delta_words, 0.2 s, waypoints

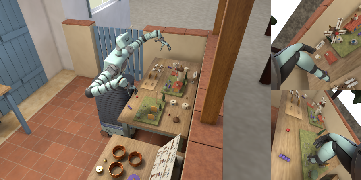R -71 1034 1308, -2 100 0, 91 2 42, 38, tips 13 15 104, 20 66 105, 5 65 105. L 291 928 1938, 0 100 0, -96 0 29, 81, tips 13 10 103, 18 -89 104, 3 -90 105. Base. Camera 1231, -3 60 80, 100 4 0

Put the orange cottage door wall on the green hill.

R left 10 up 22 away 27 tipaway 1 close 7t500503500i500495500m500496500 L left 1
